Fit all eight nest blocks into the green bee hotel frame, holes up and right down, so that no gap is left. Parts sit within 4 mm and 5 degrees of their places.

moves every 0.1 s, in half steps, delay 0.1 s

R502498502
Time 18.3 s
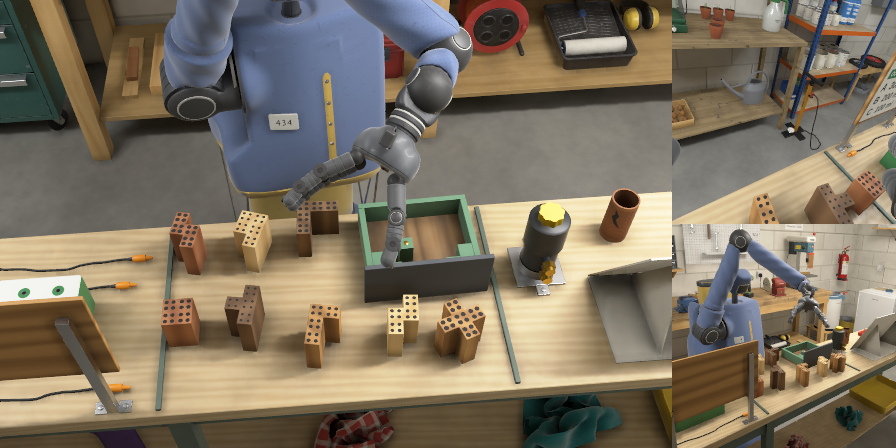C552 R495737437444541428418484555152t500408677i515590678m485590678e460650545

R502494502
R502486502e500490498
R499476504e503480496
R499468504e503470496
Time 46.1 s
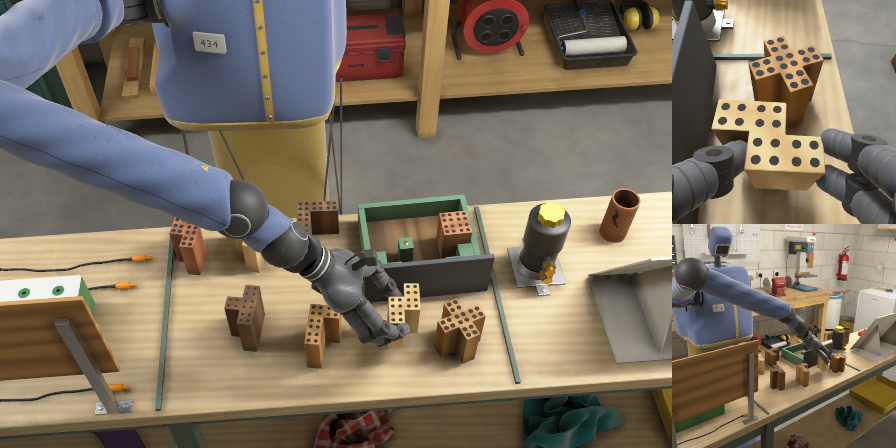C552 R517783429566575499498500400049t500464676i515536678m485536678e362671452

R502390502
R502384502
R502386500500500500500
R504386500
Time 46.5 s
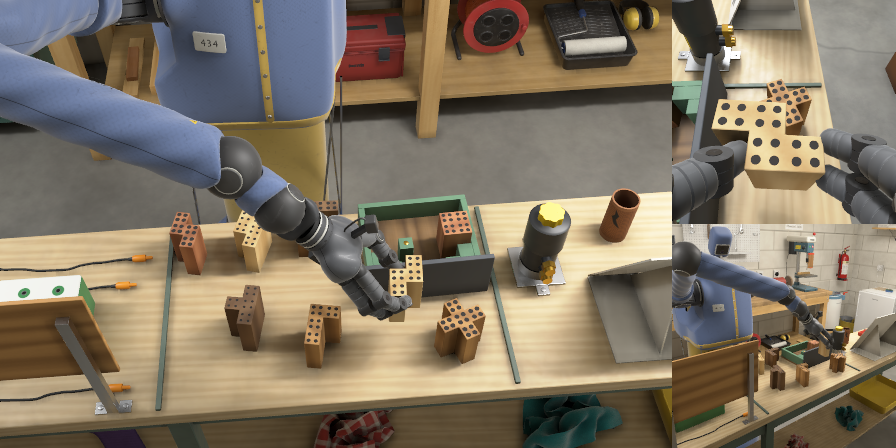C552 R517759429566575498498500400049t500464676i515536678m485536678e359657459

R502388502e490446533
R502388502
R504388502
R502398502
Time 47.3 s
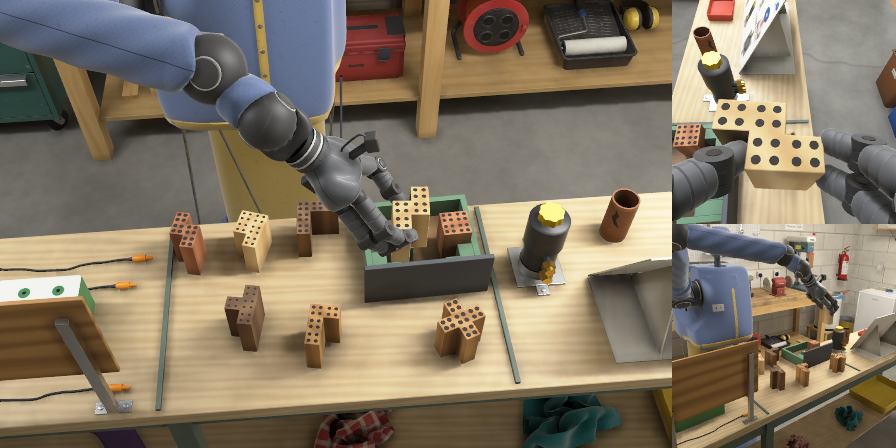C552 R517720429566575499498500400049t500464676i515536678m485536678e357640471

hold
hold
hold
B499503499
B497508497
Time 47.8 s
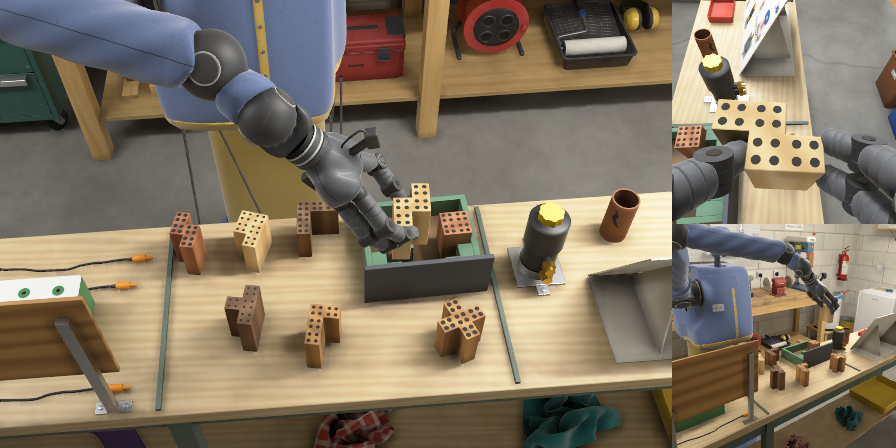C552 R517720429566575499498500400049t500464676i515536678m485536678e357640471

B495514494
B493519491
B491525489
B490531487
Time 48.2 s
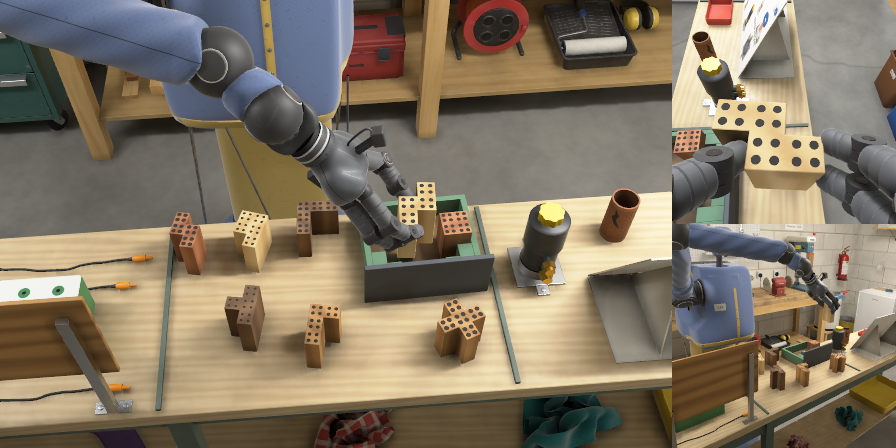C552 R521720430566575497496500400049t500464676i515536678m485536678e363640476

B488535485
B486540483
B484546481
B483550480
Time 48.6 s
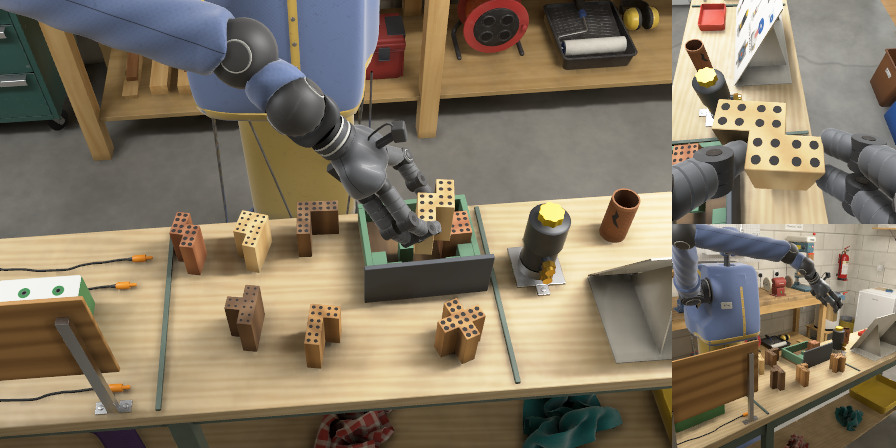C552 R529720432566575494491500400049t500464676i515536678m485536678e374640486

B482553478
B481556476
B480560475
B479563474
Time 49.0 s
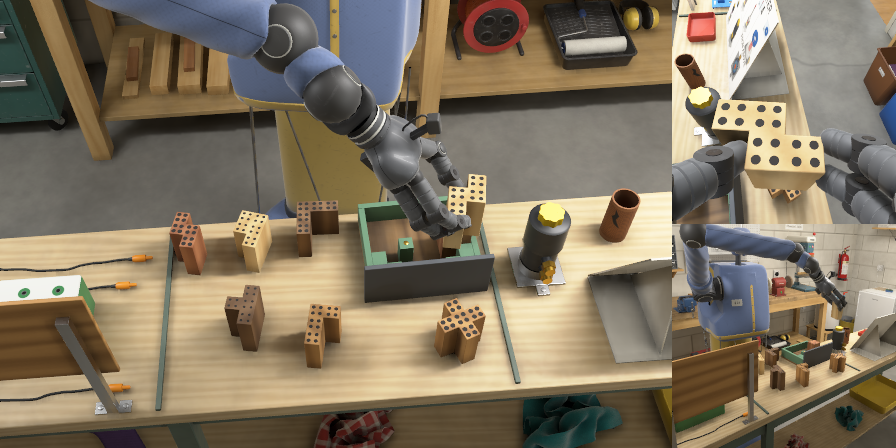C552 R541720434565575489484500401049t500464676i515536678m485536678e390640500

B478565473
B477567472
B477568471
B478568472
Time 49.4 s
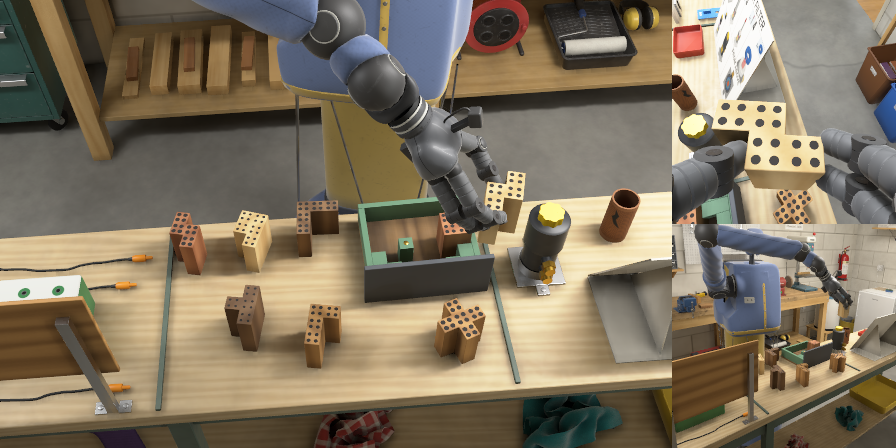C552 R556720436564575484475500403049t500464676i515536678m485536678e412640514

B478568472
B477569471
B477567472
B478567472
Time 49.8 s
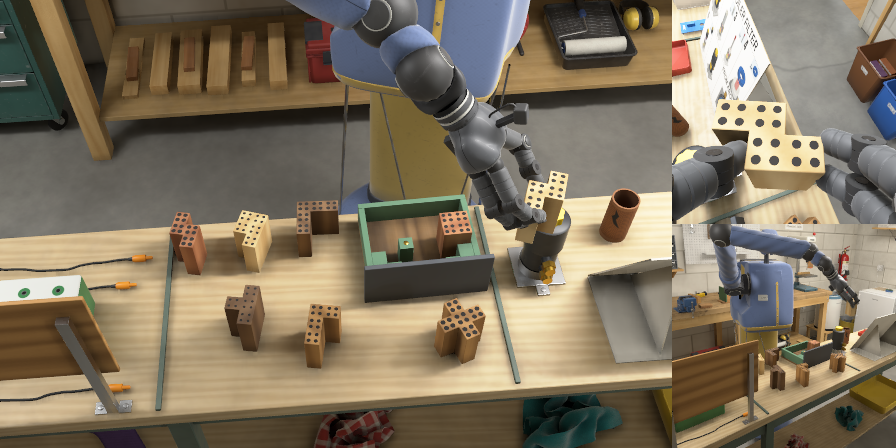C552 R571720436562575478467500406049t500464676i515536678m485536678e434640527

B479566472
B479563473
B479560475
B481557477
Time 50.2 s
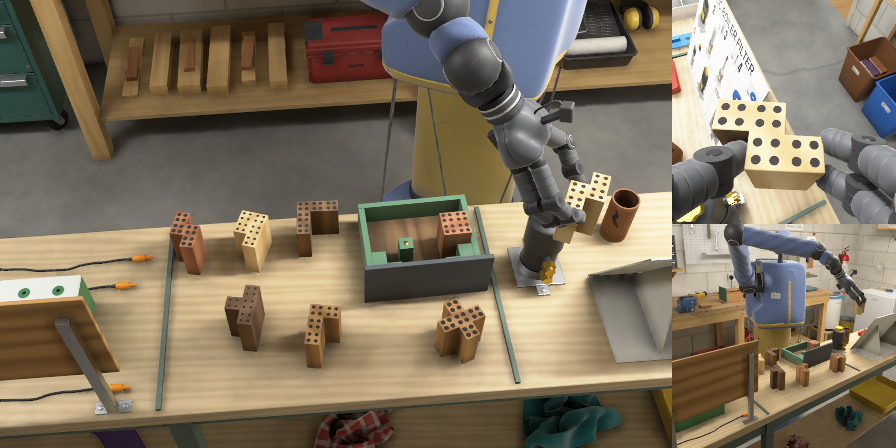C552 R586720435560575473459500409049t500464676i515536678m485536678e456640537

B482554478
B483549479
B485544481
B486540483
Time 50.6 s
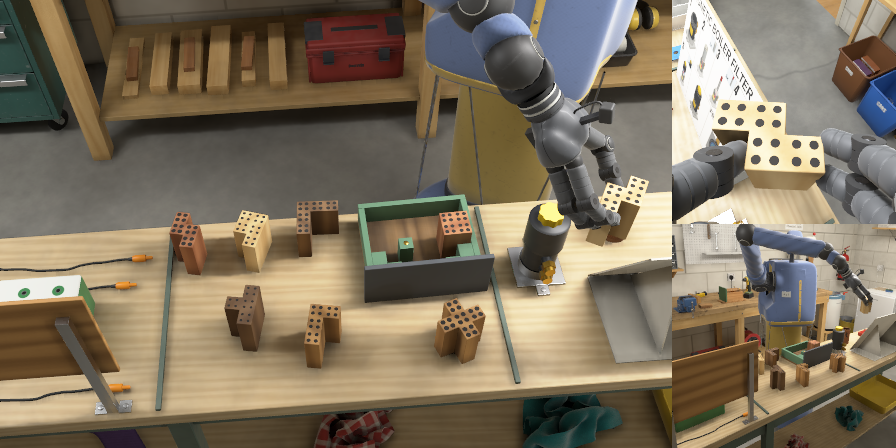C552 R598720434558575469453500412049t500464676i515536678m485536678e474640544

B488536485
B489531487
B491525490
B493520492
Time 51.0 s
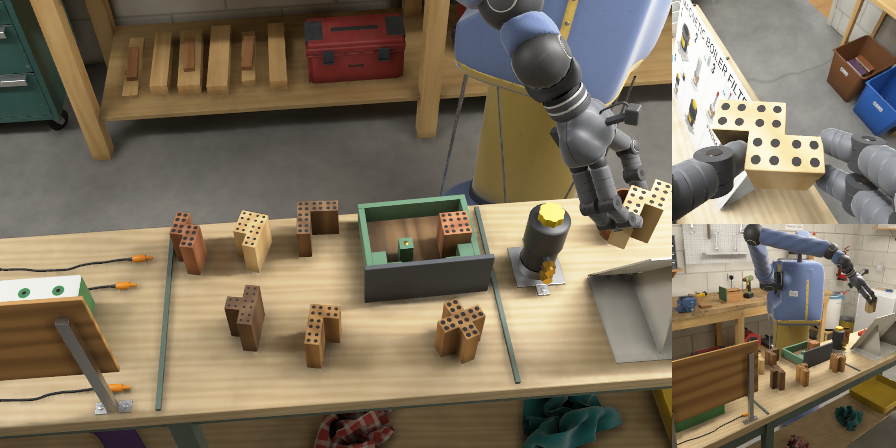C552 R605720432557575467449500414049t500464676i515536678m485536678e486640547

B496514494
B497508496
hold
hold
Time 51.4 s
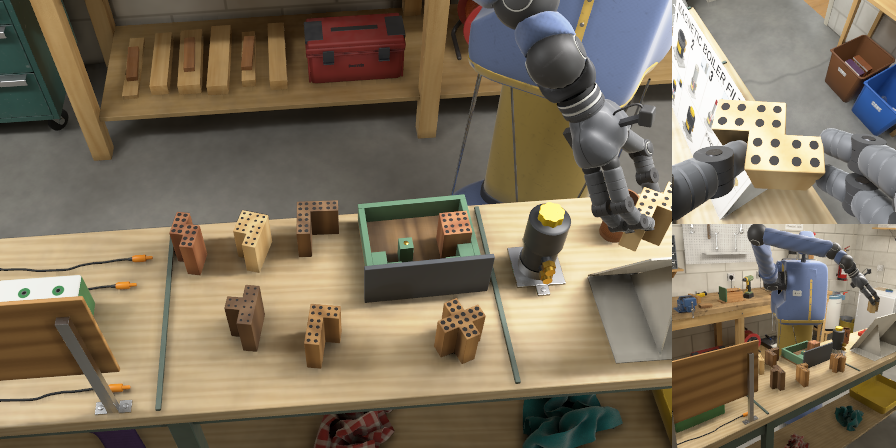C552 R608720431556575466448500415049t500464676i515536678m485536678e490640548

hold
hold
hold
R485508510500506500500
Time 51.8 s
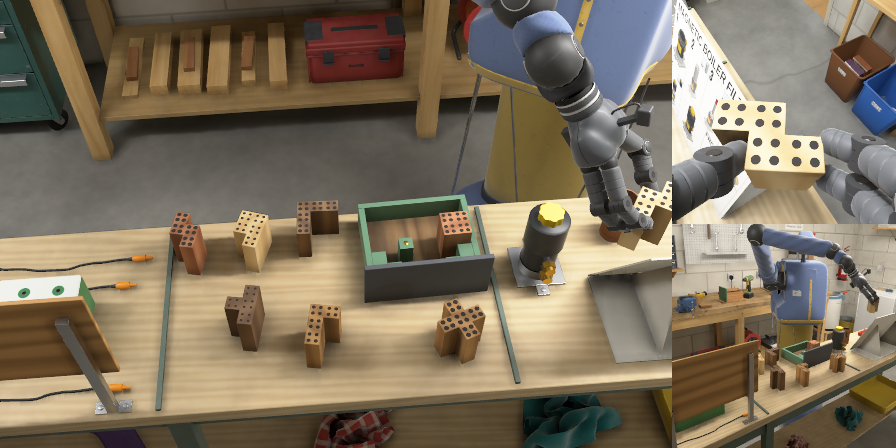C552 R608720432556575466448500415049t500464676i515536678m485536678e490640548

R459520522500514500500
R433534537500522500500
R414544544500528500500
R407550547500530500500e435518562
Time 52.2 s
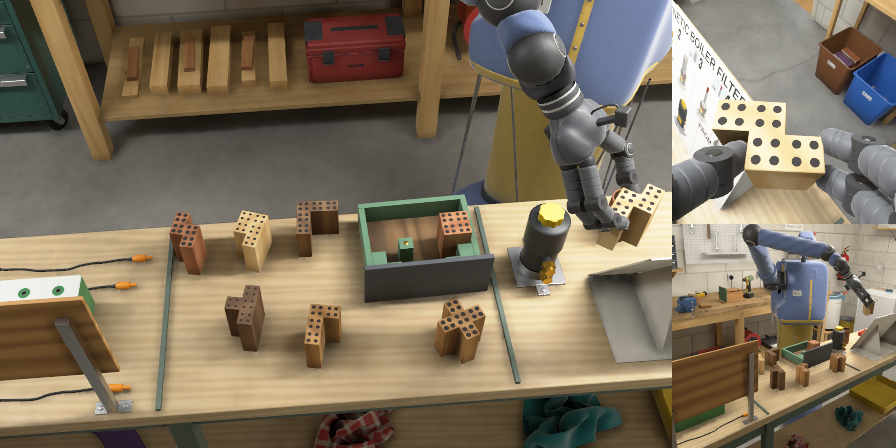C552 R596726437551575459437500422049t500464676i515536678m485536678e479643558

R407552547500532500500e441516563
R408552549501532502500e444518563
R406552550501532502500e447522561
R405552548501532502500e450522562
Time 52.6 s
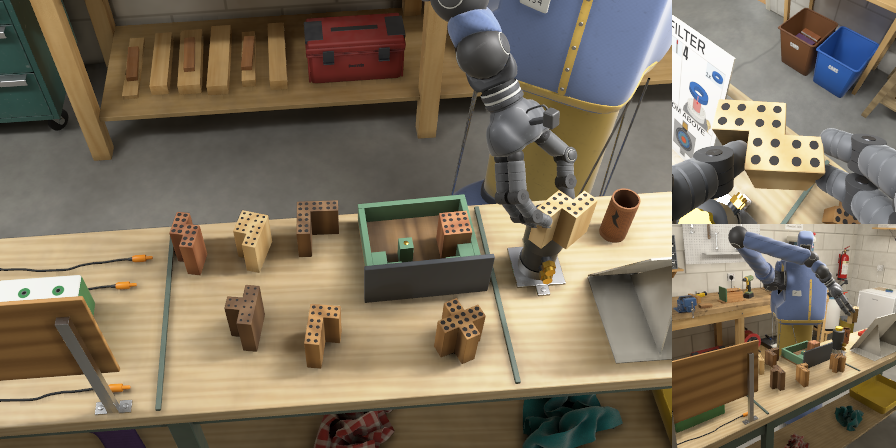C552 R574738447540575447421500439049t500464676i515536678m485536678e466647572

R403552549499532503500e453524560
R403552549501532502500e456528557
R405550548501532502500e460526555
R404552547501534502500e463526553
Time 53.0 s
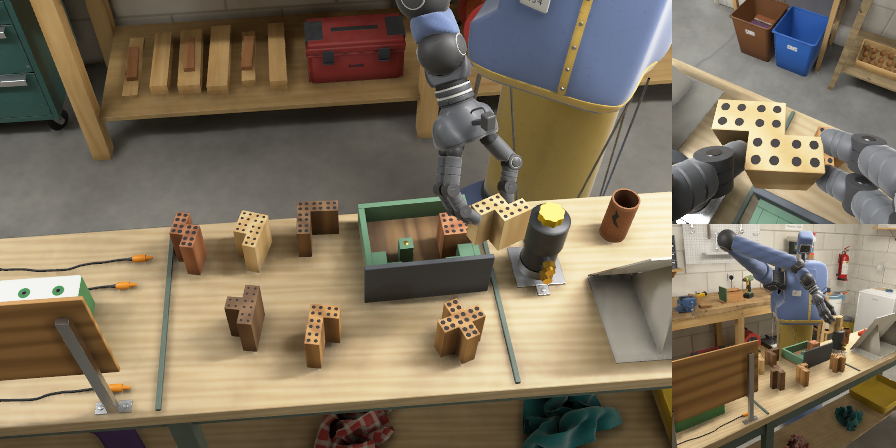C552 R552750458526575439408499461049t500464676i515536678m485536678e456652586

R408550546501532502500e466528551
R412554544501530502500e468532545
R417558541499530503500e469536537
R442568528499522503500e476540514
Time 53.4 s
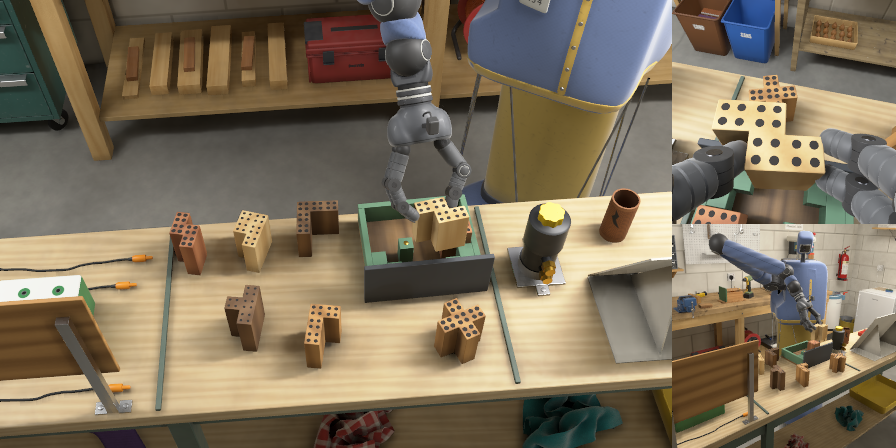C552 R530762467510575434401499483049t500464676i515536678m485536678e449658596

R474574515501510502500e480544492
R493564504
R501550502
R504526502
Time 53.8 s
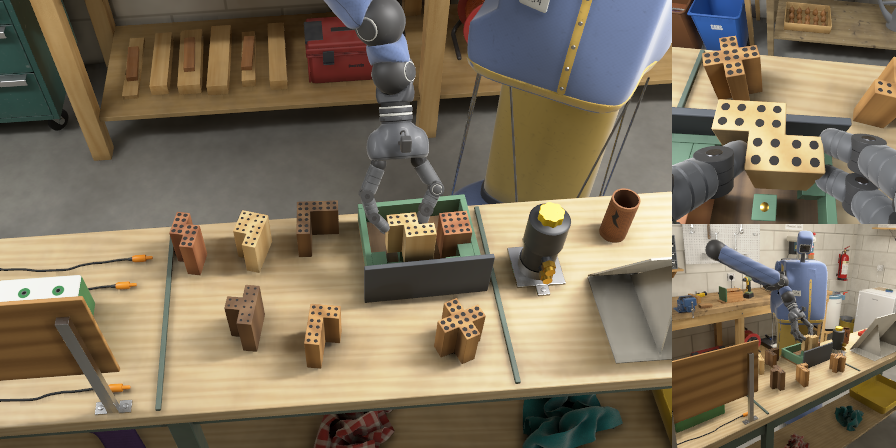C552 R524777470505575434400499491049t500464676i515536678m485536678e446667592

hold
hold
R503496501
R503498501500502500500
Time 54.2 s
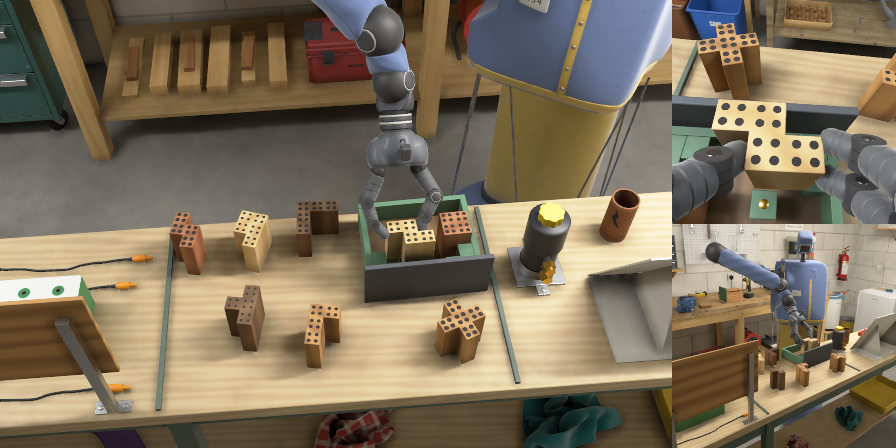C552 R524779470505575434400498490049t500464676i515536678m485536678e446667592

R504500499
R507504500
R507506500
R506506501
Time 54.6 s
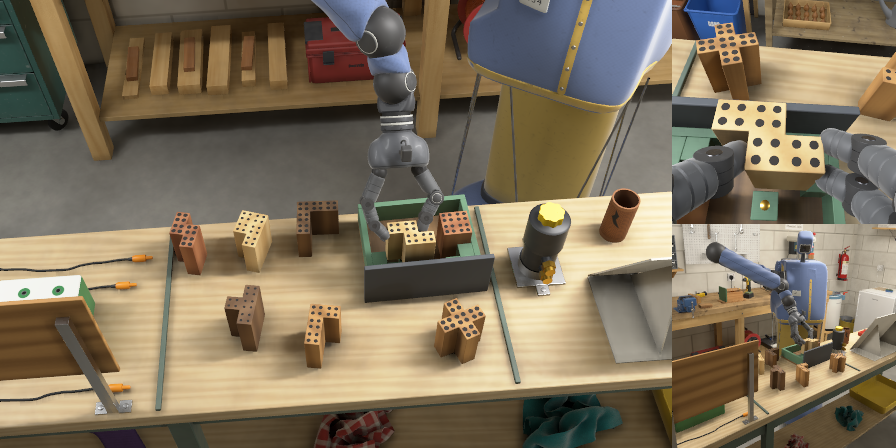C552 R524780470505575434400498491049t500464676i515536678m485536678e446668591

R504506502
R503506501
R503504501
hold
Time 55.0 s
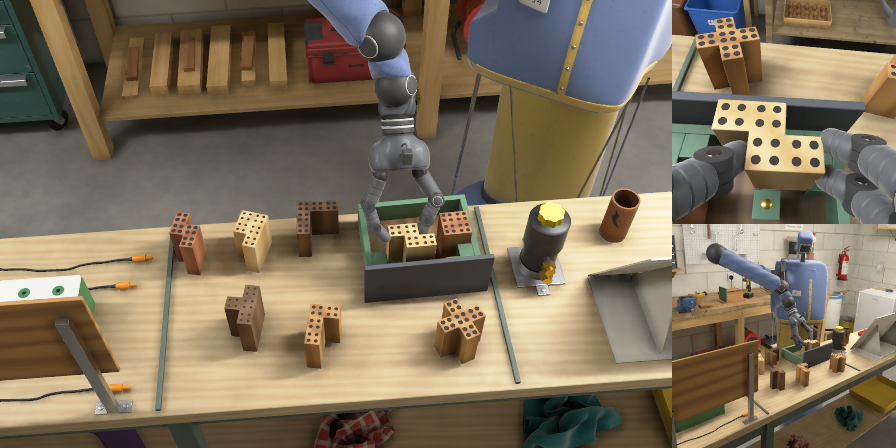C552 R525782470505575434400498491049t500464676i515536678m485536678e445669590

hold
hold
hold
R503510501499500498500e486532507
R503524501e476560507
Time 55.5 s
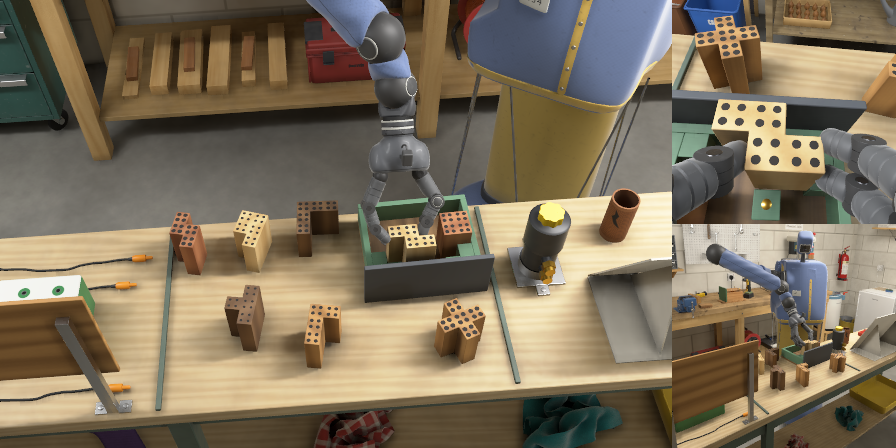C552 R525783470505575434400499491049t500464676i515536678m485536678e445671590

R500532500e476558504
R500532500
R504526502
R504520502t500521494i500482495m500481495
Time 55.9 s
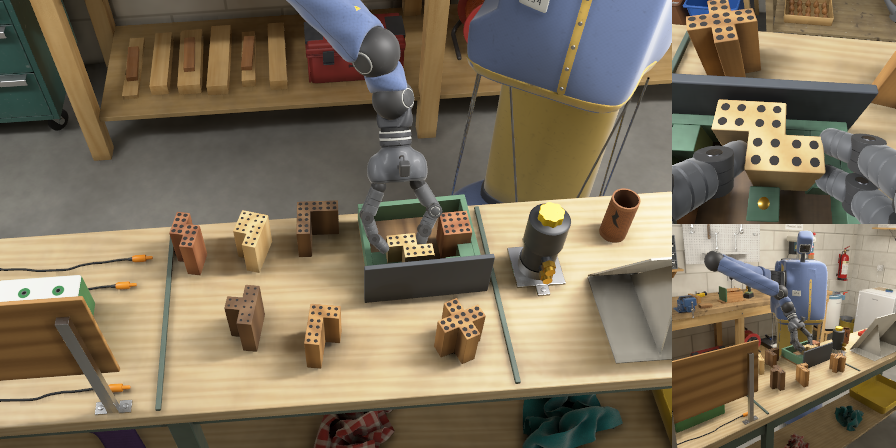C552 R524791470505575434400499491049t500464676i515536678m485536678e442680589

R504508502
hold
hold
hold
hold
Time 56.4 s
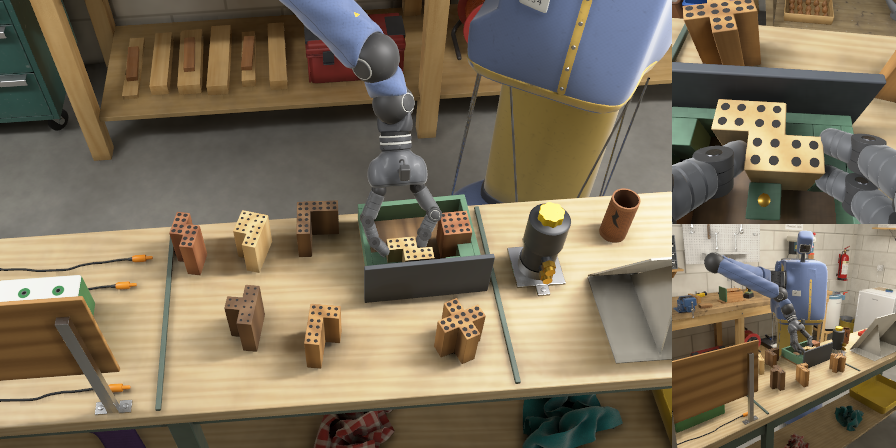C552 R525792470505574433400499491049t500464676i515536678m485536678e441681588

R503498501t500516496i500486497m500486497
Rt500505499i500495499m500495499
Rt500499500i500501500m500501500
Rt500498500i500502500m500502500
Rt500498500i500504500m500504500
Rt500497500i500504500m500504500
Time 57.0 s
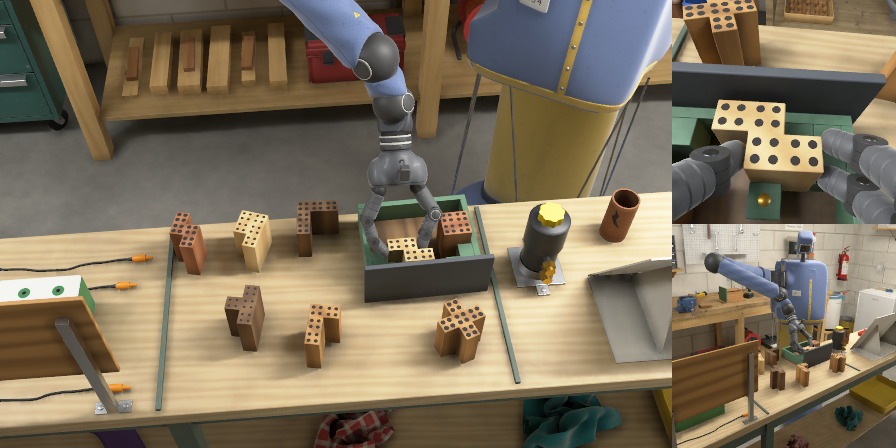C552 R524792470505574433400499491054t500461677i515538678m485538678e441681588

Rt500495500i500504500m500505500
Rt500496500m500503500
Rt500498500m500501500
hold
hold
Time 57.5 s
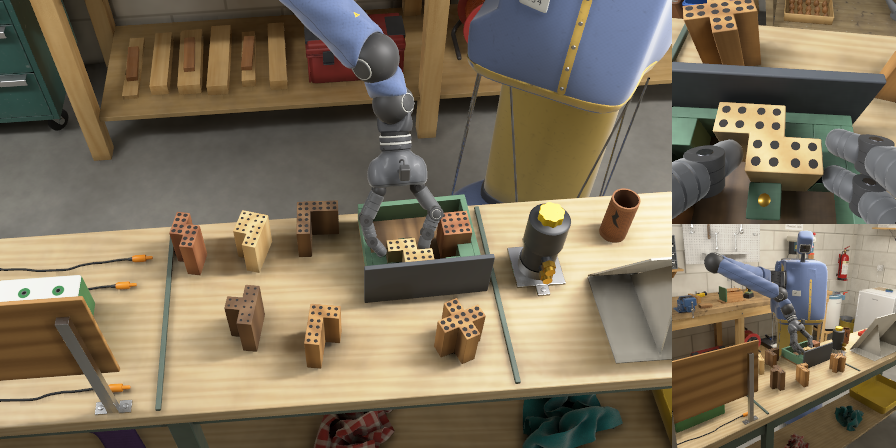C552 R524792470505574433400499491062t500457677i515541678m485542678e441681589

hold
R502474499
R499450496502500499500
R485430481506502498500e513452516
R466422460510504501500t500504500i500496500m500496500e522442505
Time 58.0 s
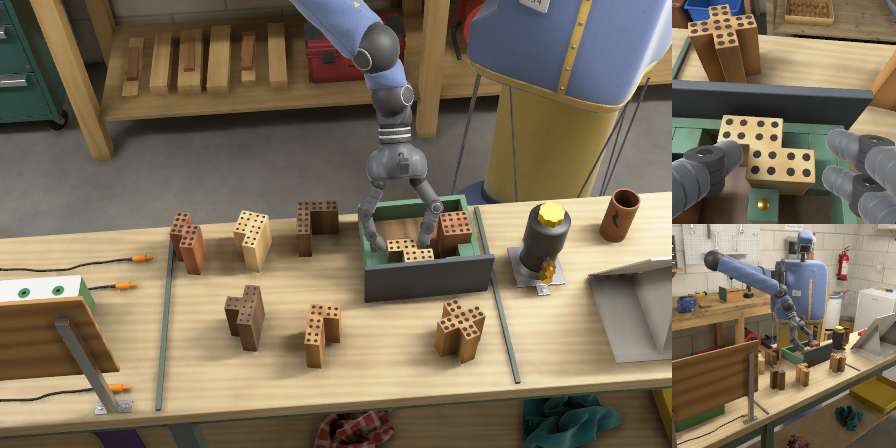C552 R523783468506575435400500492062t500457677i515541678m485542678e443675591

R447442437516508502500t500505500i500495500m500495500e525454484
R431478421520510501500t500505500m500495500e524474460
R420496411522512500500t500505500i500495500m500495500e528482444
R420502414520512501500t500502500i500499500m500498500
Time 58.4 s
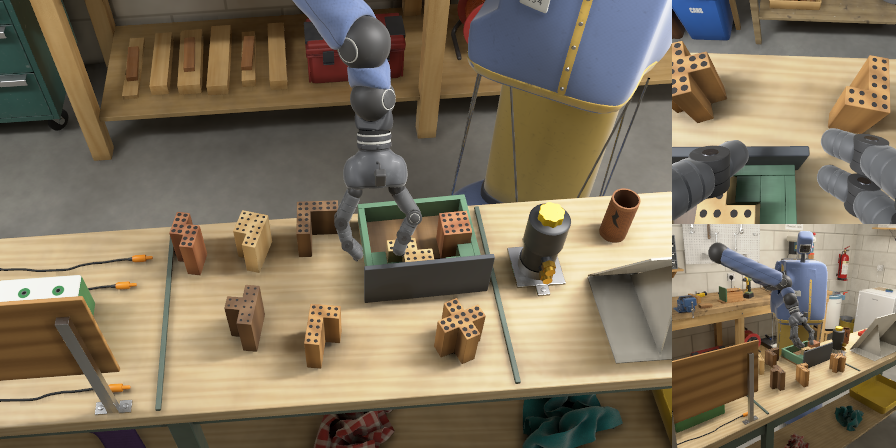C552 R508777452502584446400501499052t500462677i515537678m485537678e449667583

R421500416520512501500t500509498i500494499m500494499
R423502416520512501500t500503500i500498500m500498500
R423502416520512501500t500508498i500494499m500494499e545502413
R431506424520512501500t500498501i500500501m500500501e547504414
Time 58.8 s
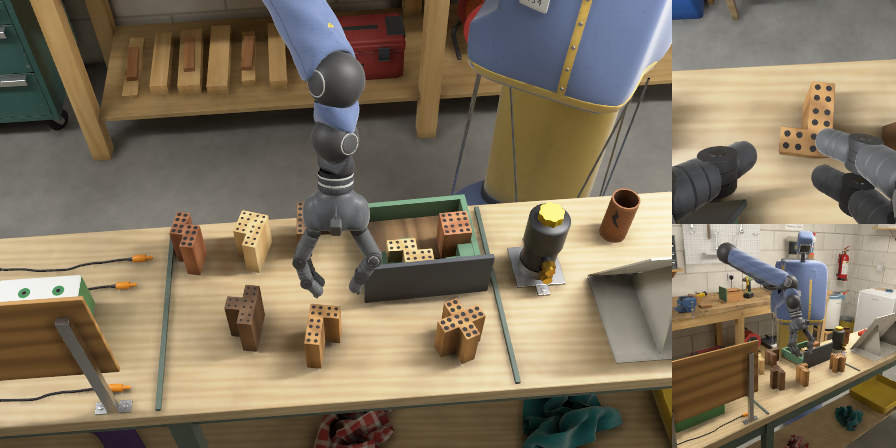C552 R490778433498592460400501508042t500468676i515533678m485532678e457666566

R454516449513508501500e532514436
R474524472506504501500
R490516492501502502500m500501500
hold
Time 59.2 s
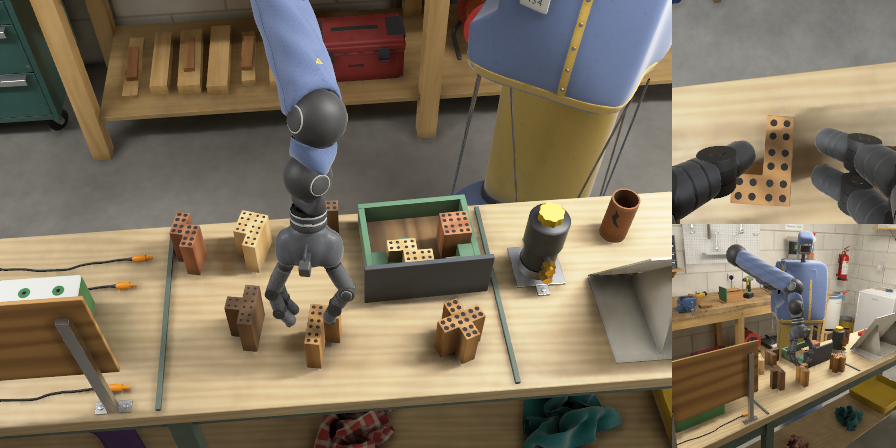C552 R482782426497594467401501511044t500466677i515533678m485533679e462669557

hold
R504498499
hold
hold
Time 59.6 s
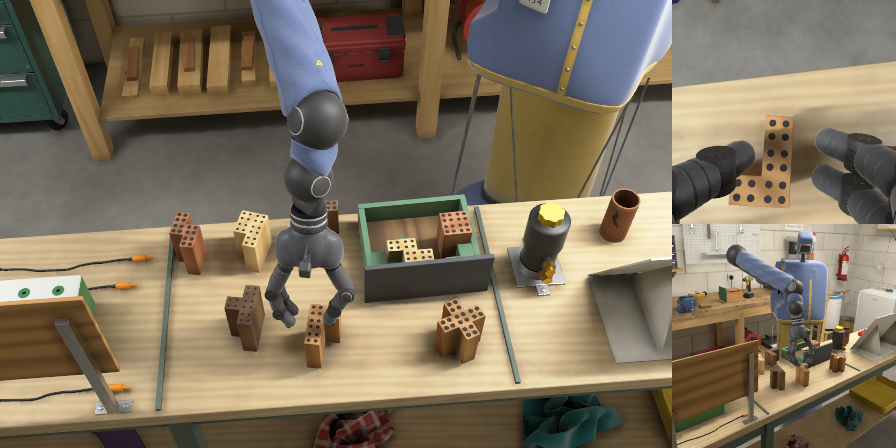C552 R483782425497594466401501512044t500466677i515533679m485533678e462669557

R509518499499500503500
R512540497t500503500i500496500m500496500
R511550498t500504499i500496499m500497499
R504544499t500503500m500496500
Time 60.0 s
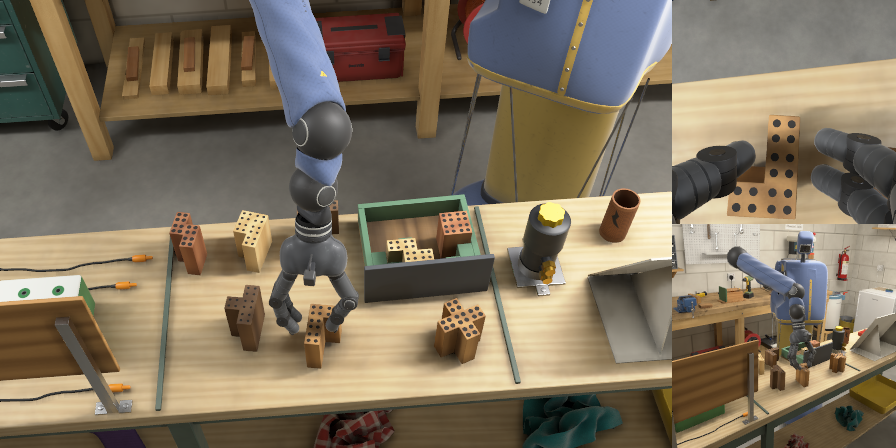C552 R484790425496594466401500512040t500468677i515531678m485531678e462672554

R504526502t500505499i500496499m500496499
R504506502t500499500i500500501m500501500
Rt500499500i500500501m500500501
Rt500503500i500497500m500497500
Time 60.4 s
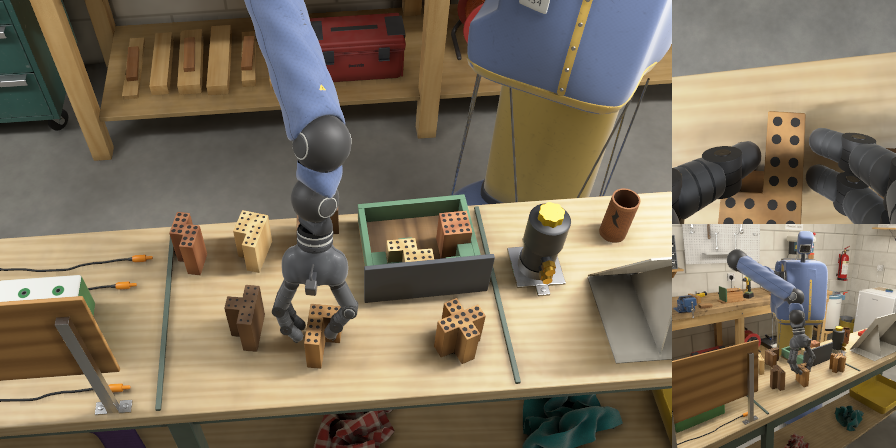C552 R484793425496594466401500512037t500470676i515529678m485530678e461675554

Rt500511500i500488499m500488500
Ri500488500m500487500
Rt500501500i500498500m500498500
Rt500506497i500495498m500496498
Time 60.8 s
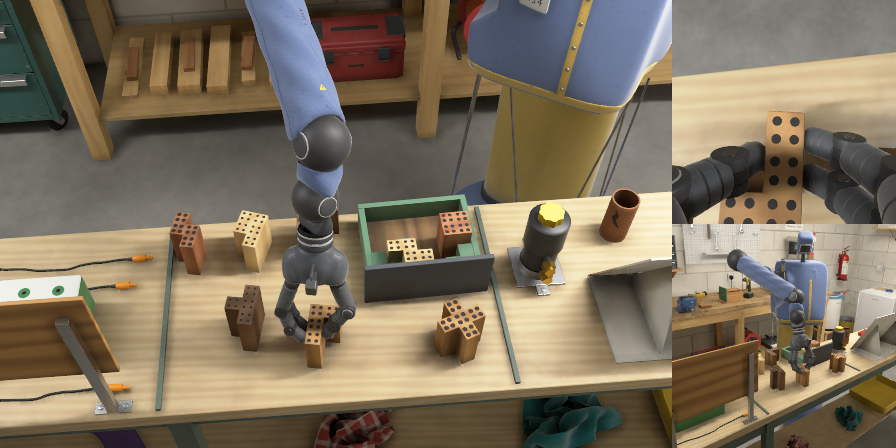C552 R484793425496594466401500512024t500476677i515522679m485522679e461674554

Rt500515493i500490495m500490495
R503496501t500520492i500486494m500486494
R503490501
R503480501t500519493i500485495m500485495
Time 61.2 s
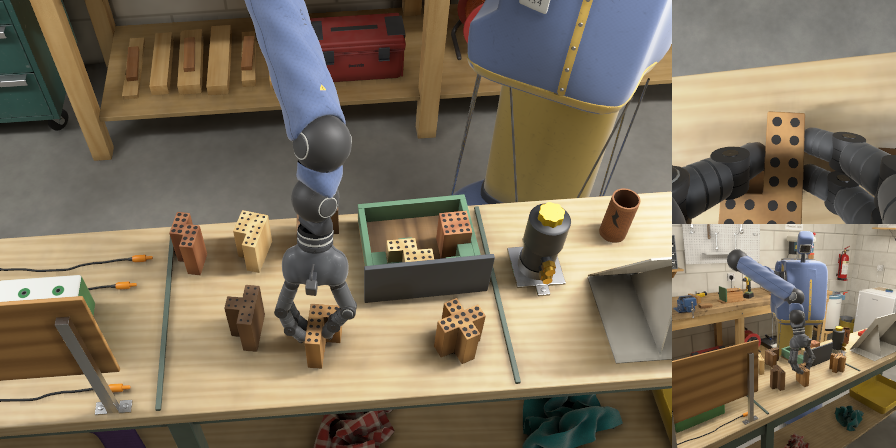C552 R484793425496594466401500512021t500478675i515521677m485521677e461674554

R503468501
R503464501
R503474501
hold
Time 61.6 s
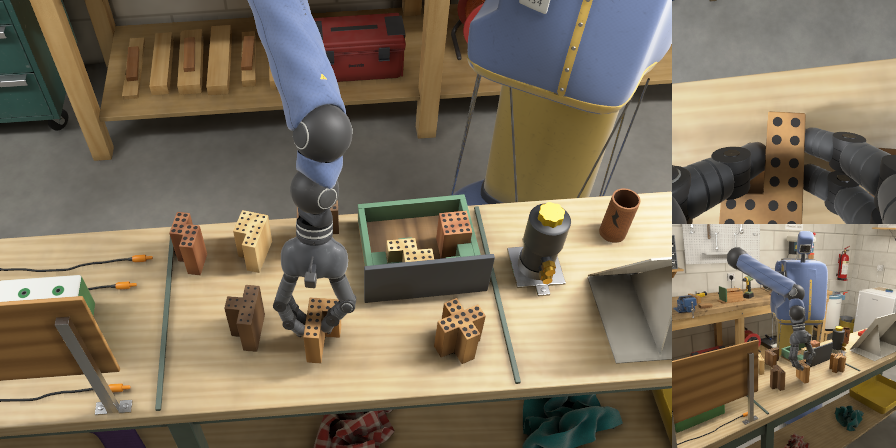C552 R484787425496594466401500512021t500478675i515521677m485522678e462672555

R503496501
hold
R504492502
R504470502
R505444504500506500500
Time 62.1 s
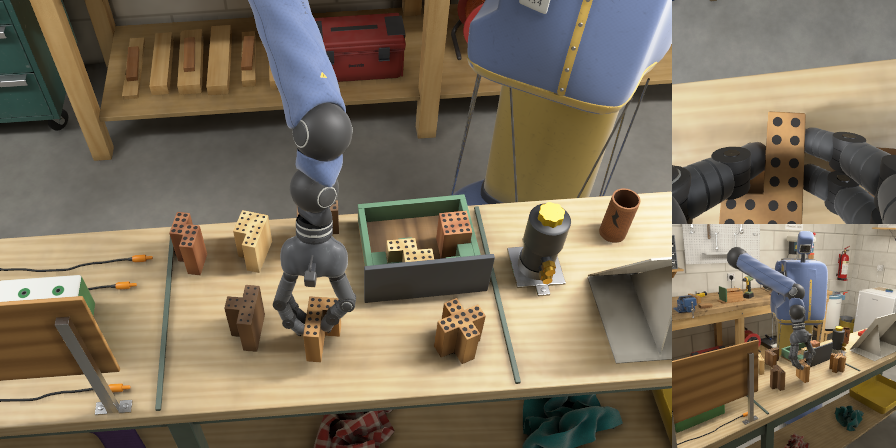C552 R484787425496594466401500512021t500478675i515521677m485522678e462670556

R512412514500520500500
R521396525501534502500e524444511
R528410535501548502500e528446503
R531438540502556499500e528462491
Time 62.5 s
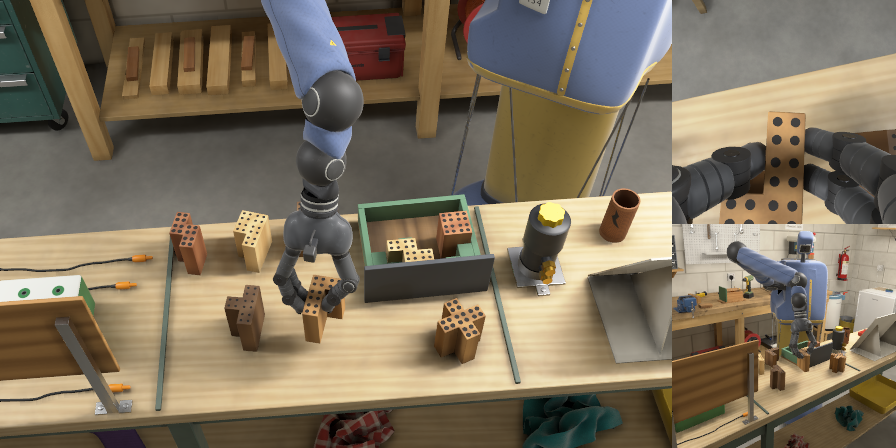C552 R486768429489594467405500530021t500478675i515521677m485522678e466659559

R531464540502560499500
R528478539503562501500
R531488540503562501500
R532492541503560501500e546474468
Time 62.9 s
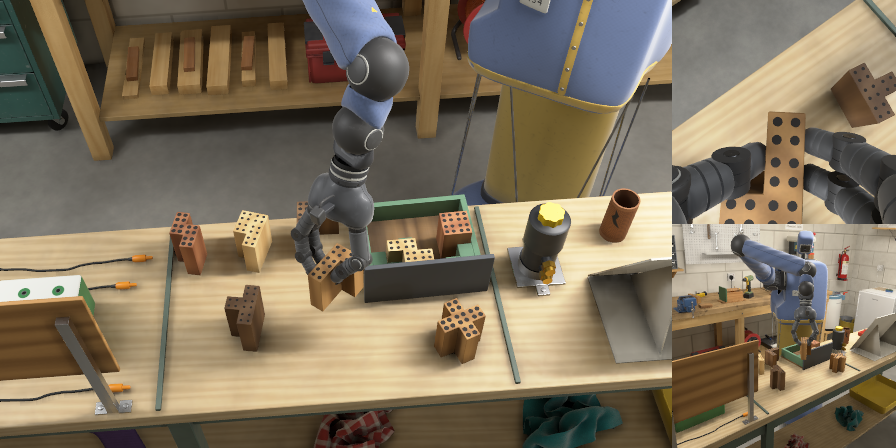C552 R492761438476594475427500569021t500478675i515521677m485522678e472654555

R532494541503560501500e560456468
R532492541503562501500e568448469
R529494541503562501500e561462469
R529494541503560501500e558466472
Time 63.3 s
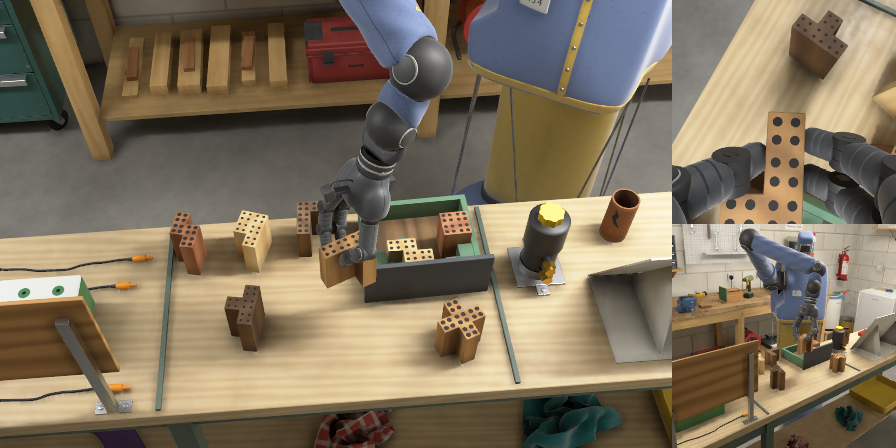C552 R498760447468594489466499594021t500478675i515521677m485522678e485644550

R528496539502560499500e563462475
R528494539502560499500e557470477
R529492541502560499500e549478480
R527494542502560499500e541482483
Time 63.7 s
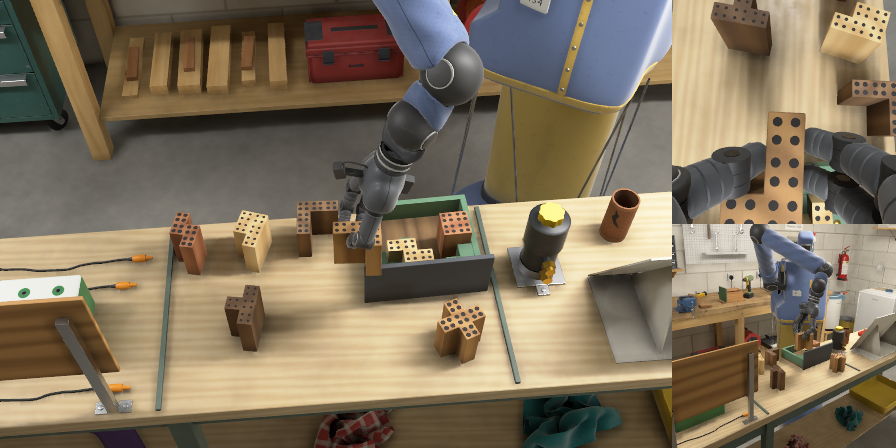C552 R503760456467594505511499599021t500478675i515521677m485522678e497636546

R527494542502560499500e538484485
R526494540502560499500e528490489
R526492540502562499500e525490491
R526492540502562499500e515492497
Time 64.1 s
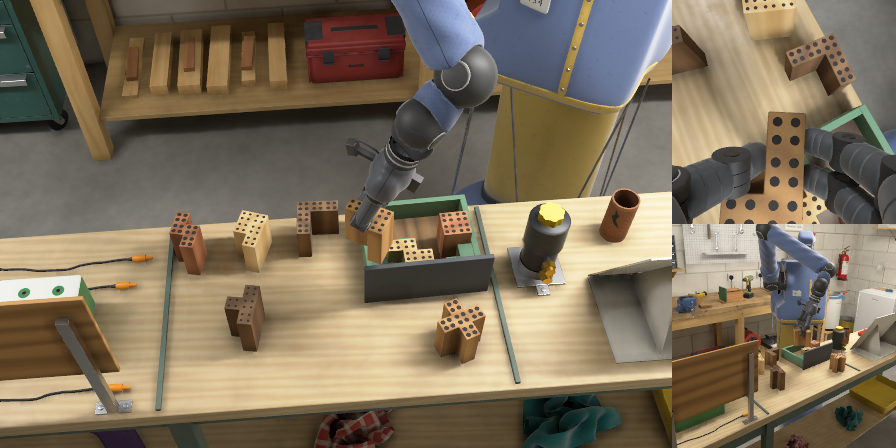C552 R509759465472594519555499584021t500478675i515521677m485522678e504631545

R526494540502560499500e493504500
R525496541502560499500e484504505
R523494542502560499500e484500513
R526496543502560499500e466512518
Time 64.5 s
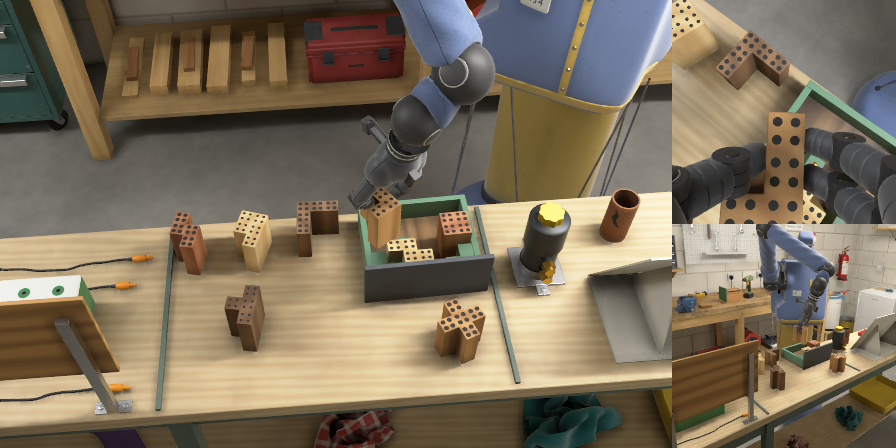C552 R514758475484594530586499550021t500478675i515521677m485522678e502630548

R526512540500558500500e442532517
R521532536500552500500e431546512
R514546522501534497500e445548500
R508546509
